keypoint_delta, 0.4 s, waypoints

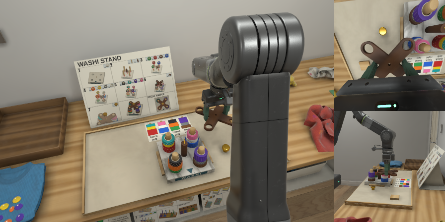R 168 607 624, 0 100 0, -97 0 -24, 69. Base. Camera 741, -2 68 73, 100 3 0

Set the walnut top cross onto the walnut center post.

R393476406490500497509499502 B500500500
